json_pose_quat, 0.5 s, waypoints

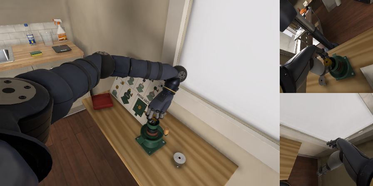R 546 17 549, 0 0 -100, 100 0 0, 96, tips 15 -12 123, 21 106 124, 4 106 125, -13 107 122, -28 104 102. L 442 431 180, 0 0 -100, 90 43 0, 25, tips 15 -26 124, 24 -66 125, 7 -66 125, -10 -40 60, -21 -40 55. Camera 195 12 661, 30 75 -59, 94 -34 5
{"right": {"position": [0.546, 0.017, 0.549], "rotation": [0.000, -0.707, -0.707, 0.000], "gripper": 0.096, "thumb": [0.015, -0.012, 0.123], "index": [0.021, 0.106, 0.124], "middle": [0.004, 0.106, 0.125], "ring": [-0.013, 0.107, 0.122], "little": [-0.028, 0.104, 0.102]}, "left": {"position": [0.442, 0.431, 0.180], "rotation": [0.003, -0.533, -0.846, -0.001], "gripper": 0.025, "thumb": [0.015, -0.026, 0.124], "index": [0.024, -0.066, 0.125], "middle": [0.007, -0.066, 0.125], "ring": [-0.010, -0.040, 0.060], "little": [-0.021, -0.040, 0.055]}}

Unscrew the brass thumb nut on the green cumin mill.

{"left": {"position": [0.441, 0.431, 0.180], "rotation": [-0.001, -0.014, -1.000, 0.000], "gripper": 0.010, "thumb": [0.017, -0.042, 0.120], "index": [0.023, -0.059, 0.123], "middle": [0.006, -0.058, 0.122], "ring": [-0.010, -0.042, 0.056], "little": [-0.021, -0.041, 0.052]}}
